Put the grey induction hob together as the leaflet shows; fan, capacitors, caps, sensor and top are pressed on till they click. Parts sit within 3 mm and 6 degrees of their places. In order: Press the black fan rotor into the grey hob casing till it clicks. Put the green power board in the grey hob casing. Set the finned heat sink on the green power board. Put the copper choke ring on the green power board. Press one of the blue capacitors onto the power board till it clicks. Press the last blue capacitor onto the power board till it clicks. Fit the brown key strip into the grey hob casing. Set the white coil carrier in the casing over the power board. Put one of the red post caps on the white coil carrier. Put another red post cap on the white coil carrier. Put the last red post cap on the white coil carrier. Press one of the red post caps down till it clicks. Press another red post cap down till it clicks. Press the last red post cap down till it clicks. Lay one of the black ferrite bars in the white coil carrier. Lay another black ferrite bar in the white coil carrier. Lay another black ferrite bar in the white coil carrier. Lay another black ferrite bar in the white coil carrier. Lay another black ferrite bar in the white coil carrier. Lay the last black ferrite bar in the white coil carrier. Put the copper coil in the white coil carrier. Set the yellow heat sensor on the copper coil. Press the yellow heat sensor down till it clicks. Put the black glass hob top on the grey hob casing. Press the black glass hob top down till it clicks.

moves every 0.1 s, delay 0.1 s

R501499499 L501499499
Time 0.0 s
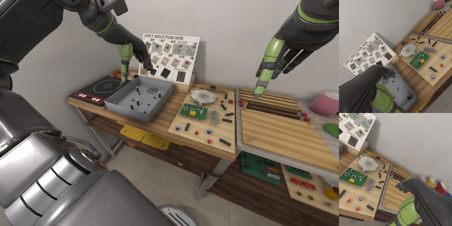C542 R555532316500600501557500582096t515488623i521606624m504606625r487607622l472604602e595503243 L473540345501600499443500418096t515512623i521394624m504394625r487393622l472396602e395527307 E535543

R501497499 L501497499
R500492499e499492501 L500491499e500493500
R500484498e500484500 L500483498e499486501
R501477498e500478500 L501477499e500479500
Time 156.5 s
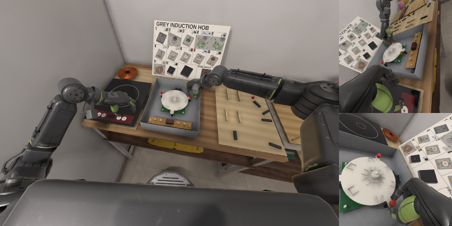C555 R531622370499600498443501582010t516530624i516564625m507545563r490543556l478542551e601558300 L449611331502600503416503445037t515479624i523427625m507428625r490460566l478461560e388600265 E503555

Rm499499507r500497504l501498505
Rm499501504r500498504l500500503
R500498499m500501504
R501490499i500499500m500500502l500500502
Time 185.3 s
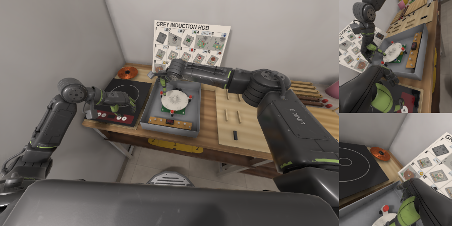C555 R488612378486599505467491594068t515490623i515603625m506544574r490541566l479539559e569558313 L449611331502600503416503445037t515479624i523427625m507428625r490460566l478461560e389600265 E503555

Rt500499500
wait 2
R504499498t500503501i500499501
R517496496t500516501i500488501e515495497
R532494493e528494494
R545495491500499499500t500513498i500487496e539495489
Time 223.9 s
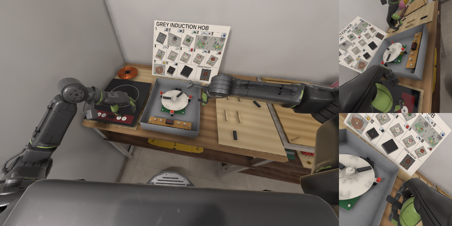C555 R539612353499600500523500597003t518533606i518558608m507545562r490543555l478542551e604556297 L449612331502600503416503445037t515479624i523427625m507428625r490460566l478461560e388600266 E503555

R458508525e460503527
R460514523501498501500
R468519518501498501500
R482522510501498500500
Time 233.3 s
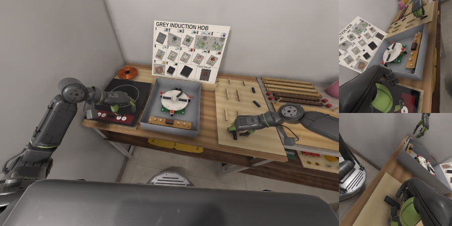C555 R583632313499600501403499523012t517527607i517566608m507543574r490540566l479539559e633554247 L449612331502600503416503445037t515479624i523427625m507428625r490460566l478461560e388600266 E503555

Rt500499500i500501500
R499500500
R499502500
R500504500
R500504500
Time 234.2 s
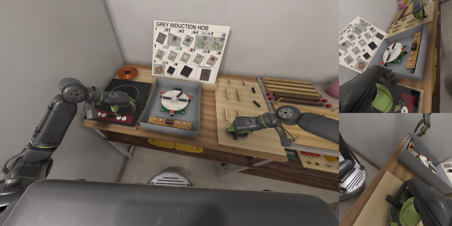C555 R583635313499600501403499523014t517526607i517567608m507543574r490540566l479539559e633555248 L449612331502600503416503445037t515479624i523427625m507428625r490460566l478461560e388600266 E503555

R499502499
R499502499
R500498499
hold
hold
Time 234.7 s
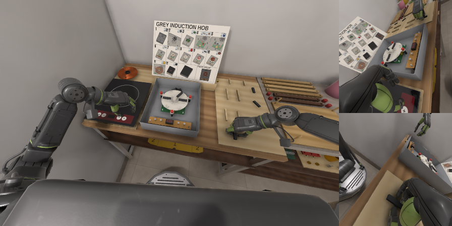C555 R583636313499600501403499523014t517526607i517567607m507543574r490540566l479539559e633555249 L449612331502600503416503445037t515479624i523427625m507428625r490460566l478461560e388600266 E503555

hold
R499499499
hold
Rt500505500i500495500
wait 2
Rt500502500i500495500
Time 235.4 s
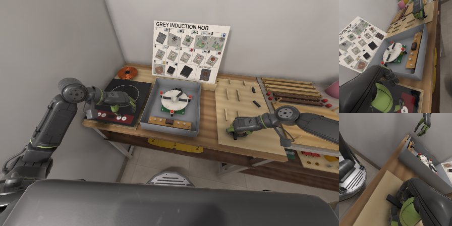C555 R583636313499600501403499523009t517530607i518564608m507543574r490540566l479539559e633555248 L449612331502600503416503445037t515479624i523427625m507428625r490460566l478461560e388600266 E503555

Ri500495500
Rt500502500i500495500
Rt500503500i501495500
Rt500499499i500499499
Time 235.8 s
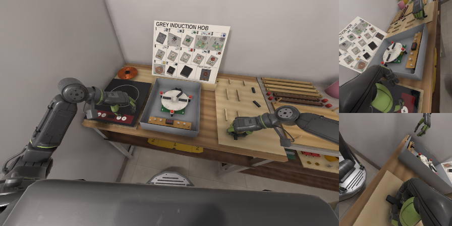C555 R583636313499600501403499523004t517532607i518559608m507543574r490540566l479539559e633555248 L449612331502600503416503445037t515479624i523427625m507428625r490460566l478461560e388600266 E503555

Rt501501498i501498498m500500499r500500499
Rt501504497i501496497m500500497r500500497l500500498
R499495499t501506497i501495497l501500497
R499484499500501500500t500505498m500500497r500500497
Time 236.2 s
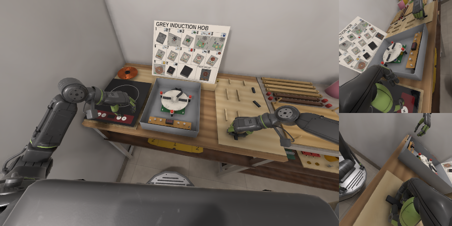C555 R583636313499600501403499523003t518532606i519558607m507543573r490540565l479539559e633555248 L449612331502600503416503445037t515479624i523427625m507428625r490460566l478461560e388600266 E503555

R496471501t500505498i501493497m500500497r500500497l501501497
R490460505500503500500m500500497r500500497
R480458510500505500500m500500497r500500497l500500498
R469465516500506500500m500500497r500500497l500500498
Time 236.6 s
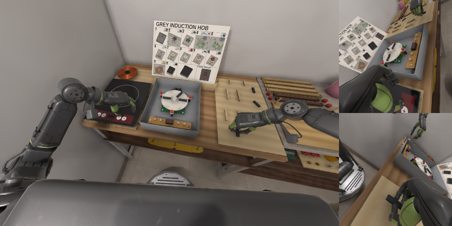C555 R580623315499600501404499526002t518533606i518558608m507543569r490540561l479540555e633553246 L449611331502600503416503445037t515479624i523427625m507428625r490460566l478461560e388600266 E503555

R460474521500506500500
R455483524500507500500m500500497r500501497l500501498
R453489524500508500500e489496541
R452494524500508500500m500500497
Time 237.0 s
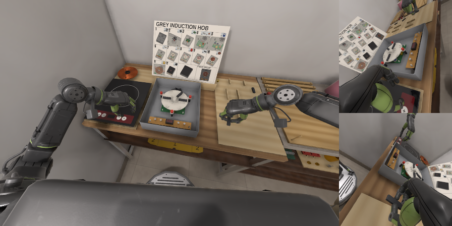C555 R563613324500600500406500535002t518533606i518558608m507543566r490541558l479540553e630552261 L449612331502600503416503445037t515479624i523427625m507428625r490460566l478461560e388600266 E503555

R452496523501508500500m500501498r499501499l500501499
R453498523501508501500
R453498523500508501500
R453499524500508500500m500501499r500502499l500501499e471496543
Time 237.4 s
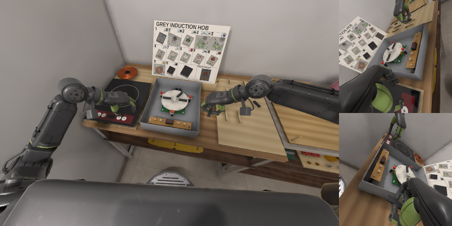C555 R546612333500600500411500545003t518533606i518558608m507544563r490542557l478541552e624551275 L449612331502600503416503445037t515479624i523427625m507428625r490460566l478461560e388600266 E503555

R453499524501508500500e467494542
R453500523501508501500
R453502522500508501500
R454504523500508500500
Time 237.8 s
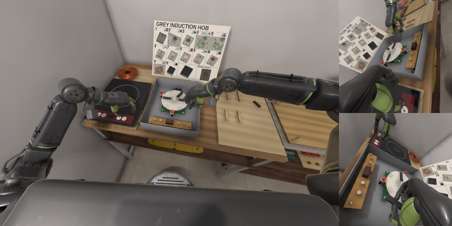C555 R525612344500600500416500555003t518533606i518558608m507545563r490543556l478542551e610550293 L449612331502600503416503445037t515479624i523427625m507428625r490460566l478461560e388600266 E503555

R455508523501507500500
R458514521501506500500e458510525
R466519517501505500500e463511519
R481523509500503500500e477513510
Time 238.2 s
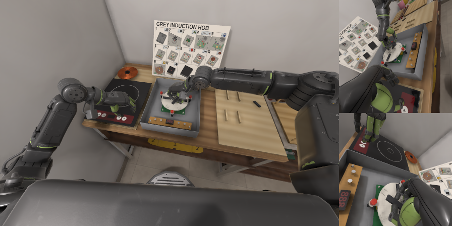C555 R503617355500600500423500564003t518533606i518558608m507545562r490543556l478542551e588554307 L449611331502600503416503445037t515479624i523427625m507428625r490460566l478461560e389600265 E503555

R494521503500502501500e489512504
R501511500e498508500
Re500502500
R502499499501500500500
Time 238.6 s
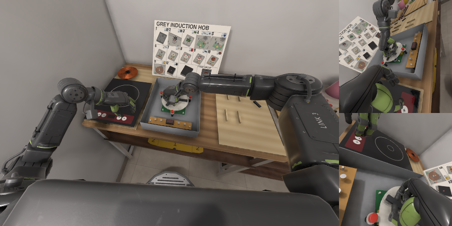C555 R500624357499600500424500565003t518533606i518558608m507545562r490543556l478542551e586557308 L449612331502600503417503445037t515479624i523427625m507428625r490460566l478461560e389600265 E503555

R501500498
hold
hold
R501500500501499501500
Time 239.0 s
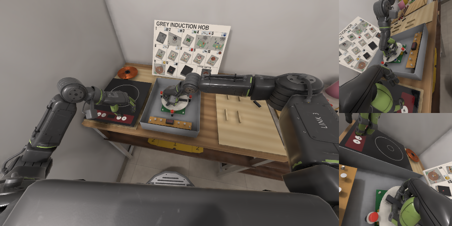C555 R500624357499600501424499565003t518533606i518558608m507545562r490543556l478542551e586557308 L449611331502600503417503445037t515479624i523427625m507428625r490460566l478461560e389600266 E503555

R501500500502499502500
R502500499503499502500
R502501499502499502500
R501502499
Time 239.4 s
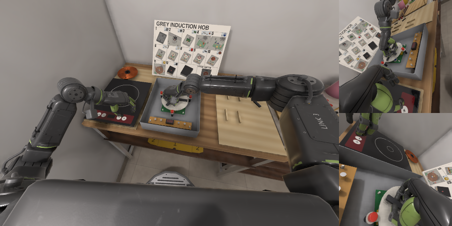C555 R500624357497600503424496564003t518533606i518558608m507545562r490543556l478542551e587558308 L449611331502600503417503445037t515479624i523427625m507428625r490460566l478461560e389600266 E503555

R500503499
R500502499
R501502499
R501501499
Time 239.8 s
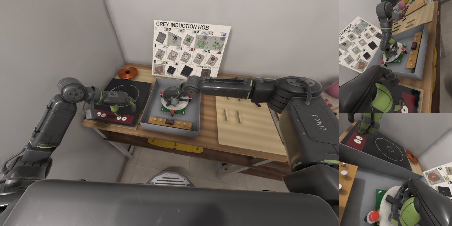C555 R500625357496600503423495564003t518533606i518558608m507545562r490543556l478542551e587559308 L449611331502600503416503445037t515479624i523427625m507428625r490460566l478461560e389600266 E503555

R502502499
R501499499
hold
hold
hold
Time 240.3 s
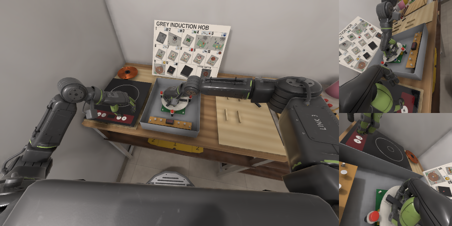C555 R500625358496600503423495564003t518533606i518558608m507545562r490543556l478542551e587559308 L449611331502600503416503445037t515479624i523427625m507428625r490460566l478461560e389600266 E503555

hold
hold
R503500499501501500500
R503501500
hold
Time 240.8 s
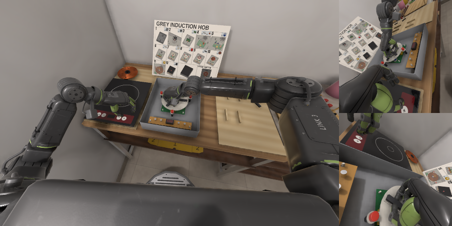C555 R500626358496600504424495565003t518533606i518558608m507545562r490543556l478542551e587559307 L449611331502600503416503445037t515479624i523427625m507428625r490460566l478461560e389600266 E503555

R500500499
hold
R500499497
hold
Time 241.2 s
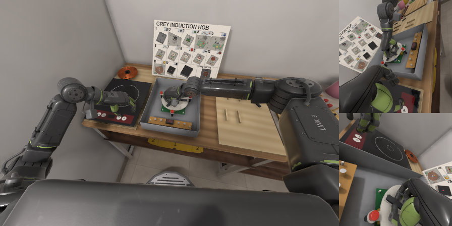C555 R500626358496600504424494565003t518533606i518558608m507545562r490543556l478542551e587559307 L449611331502600503416503445037t515479624i523427625m507428625r490460566l478461560e389600266 E503555

R501499497
R502499498
hold
R503499499
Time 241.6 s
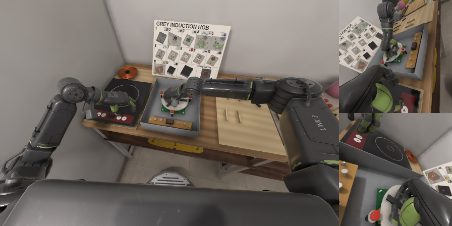C555 R500626357496600504424494565003t518533606i518558608m507545562r490543556l478542551e587559307 L449611331502600503417503445037t515479624i523427625m507428625r490460566l478461560e389600266 E503555

R503499500
R502499501
hold
R500499499
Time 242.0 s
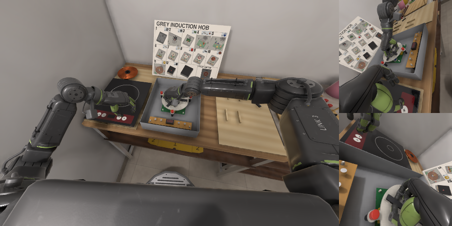C555 R501626358496600504424495565003t518533606i518558608m507545562r490543556l478542551e587559307 L449611331502600503416503445037t515479624i523427625m507428625r490460566l478461560e389600266 E503555

hold
R500499498
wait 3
Rt499504498
hold
R502499499
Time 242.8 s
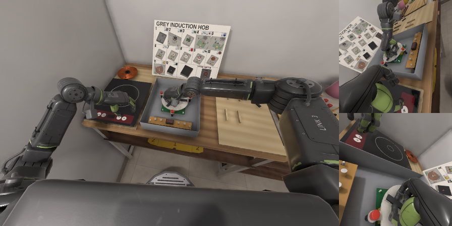C555 R500626357496600504424494565003t518533606i518558608m507545562r490543556l478542551e587560307 L449611331502600503416503445037t515479624i523427625m507428625r490460566l478461560e389600266 E503555

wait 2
Rt500503499i501494497
Rt500501500i500498499
Rt500499500i500501500
Rt500496501i500503500
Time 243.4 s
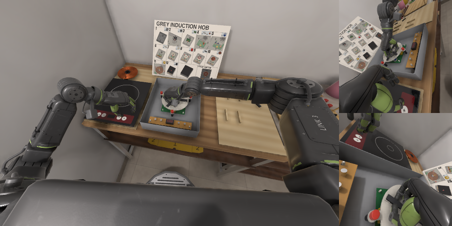C555 R501626357496600504424494565003t518533606i518558608m507545562r490543556l478542551e588559307 L449611331502600503416503445037t515479624i523427625m507428625r490460566l478461560e389600266 E503555

Rt500494501i500505500
Rt500493500i499508499m500499505r500498504l500498504
Rt499493500i499506500m500498507r500499503l500499503
Ri499503500m500499508r500498507l501498506
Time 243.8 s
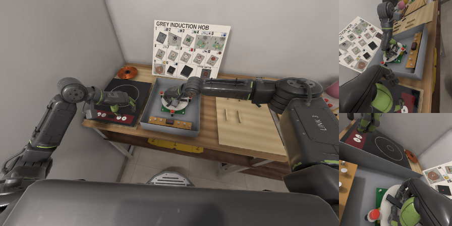C555 R501626357496600504424494565010t518529606i518564608m507545563r490543556l478541551e588559307 L449611331502600503416503445037t515479624i523427625m507428625r490460566l478461560e389600266 E503555

Rm499500506r500499504
R501499498i500499500m499500505l500500503
R501497498r500500502l500500502
R501490499m500500502r500500502l500500502
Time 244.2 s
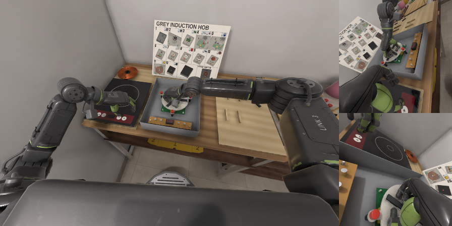C555 R501626357496600504424495565015t517525606i517567608m506544572r490541562l479539557e588559307 L449611331502600503416503445037t515479624i523427625m507428625r490460566l478461560e389600266 E503555

R501481499t501502500r500500502
R502469499t501504500r500500502
R504462499l501500501
R513467500r500499501
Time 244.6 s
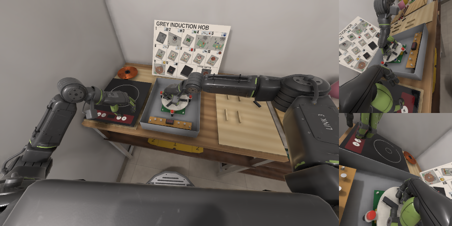C555 R501619357496600504424495565014t517526606i517566608m506543574r490541565l478539559e589556307 L449611331502600503416503445037t515479624i523427625m507428625r490460566l478461560e389600266 E503555

R520478500e515486493
R515488500
hold
hold
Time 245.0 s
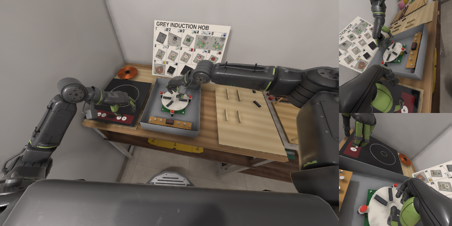C555 R507609357496600504424494565012t518528606i517566608m506543574r490540566l479539559e594550305 L449611331502600503416503445037t515479624i523427625m507428625r490460566l478461560e388600266 E503555

R500499499
B501500500
B507499500
B519497500
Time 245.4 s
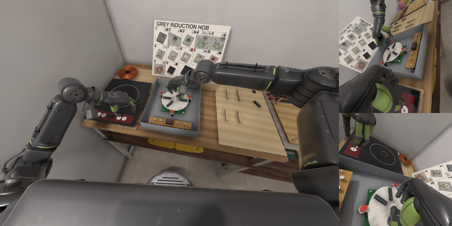C555 R507609358496600504424494565012t518528606i517566608m506543574r490540566l479539559e594550306 L449611331502600503417503445037t515479624i523427625m507428625r490460566l478461560e389600267 E503555

B531494500
B541492500
B546492499
B546492499
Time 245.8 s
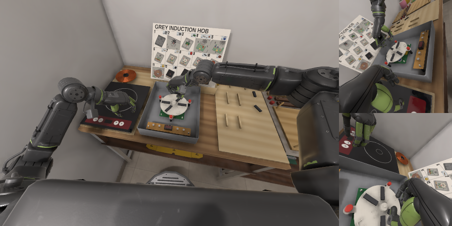C554 R507609358496600505424494565012t518528606i517566608m506543574r490540566l479539559e595550308 L449611332502600503416503445037t515479624i523427625m507428625r490460566l478461560e390600270 E503555

B540493500
B531494500
B519496500
hold
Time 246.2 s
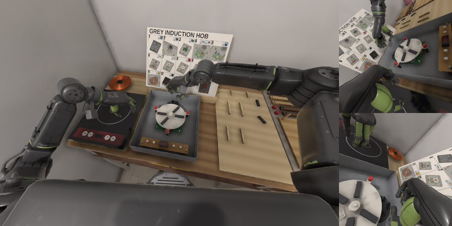C555 R507609356496600504424495565012t518528606i517566608m506543574r490540566l479539559e594550302 L449612330502600502417503445037t515479624i523427625m507428625r490460566l478461560e388600263 E503555

hold
hold
R500500500
hold
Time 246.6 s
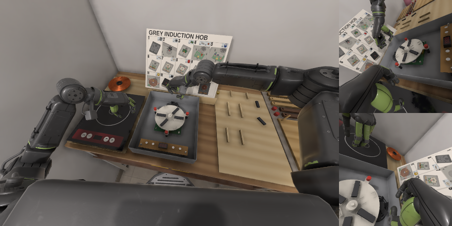C554 R507608357496600505424494565012t518528606i517566608m506543574r490540566l479539559e594550305 L449611330502600503416503445037t515479624i523427625m507428625r490460566l478461560e388600266 E503555

hold
hold
hold
hold
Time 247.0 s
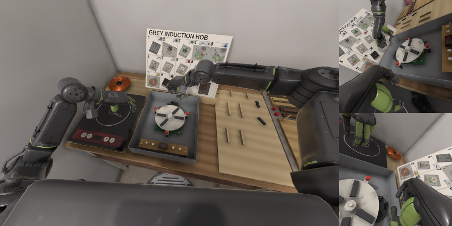C555 R507609357496600504424495565012t518528606i517566608m506543574r490540566l479539559e594550304 L449611331502600503417503445037t515479624i523427625m507428625r490460566l478461560e388600265 E503555

hold
R514497496500505500500t500498500i500501500
R530495493500510500500
R542495490500514500500
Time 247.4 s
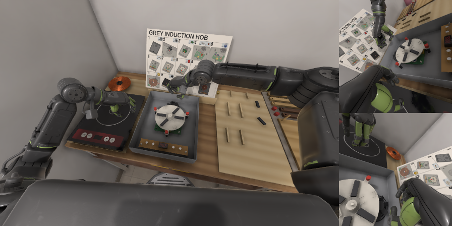C555 R511608356497600504427495568013t518527606i517567608m506543574r490540566l479539559e599549301 L449611331502600503417503445037t515479624i523427625m507428625r490460566l478461560e389600265 E503555

R548496488499518500500
R550498488499521500500e532497473
R550499488499522500500
R550500489499523499500
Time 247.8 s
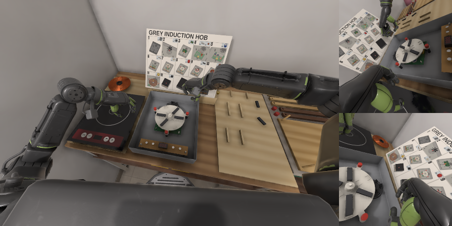C555 R531607352497600505449495586014t518526606i517567608m506544574r490540566l479539559e612549290 L449611331502600503416503445037t515479624i523427625m507428625r490460566l478461560e388600266 E503555

R550500489499524499500
R550499489499525500500
R550499489499526500500e517499474
R551499489499527499500e516499475
